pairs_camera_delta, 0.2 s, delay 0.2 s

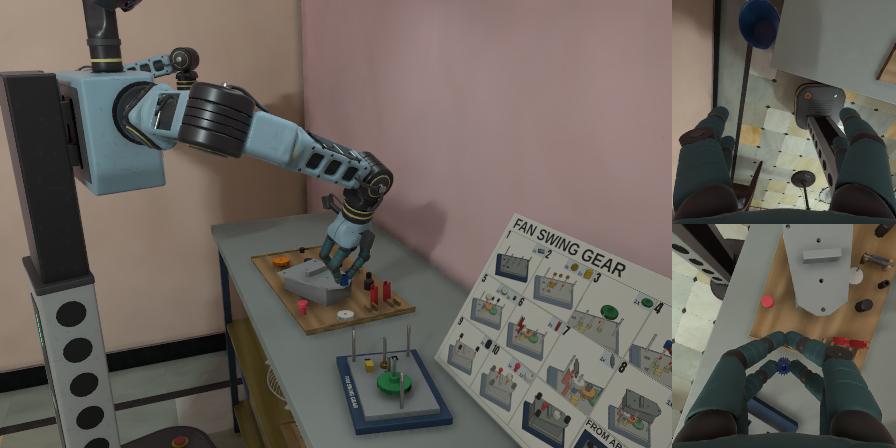R 6 90 1094, -23 79 56, 75 -22 62, 0, tips 19 -5 130, 19 8 131, -19 13 131, -19 -14 131. L -426 -258 1629, 1 95 31, 57 25 -78, 112, tips 19 66 131, 19 -66 131, -19 -66 131, -19 66 131. Base. Camera 555, -1 -95 -31

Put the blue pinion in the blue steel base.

R: position x=+42 y=+34 z=-108 rotation rx=-0.4 ry=+0.0 rz=-0.1 thumb thumb_x=+0 thumb_y=+3 thumb_z=-1 index index_x=+0 index_y=-4 index_z=-2 middle middle_x=+0 middle_y=-5 middle_z=-2 ring ring_x=+0 ring_y=+5 ring_z=-2 | L: position x=+0 y=+0 z=+0 | base forward=+0 left=+0 turn_left=+0.0
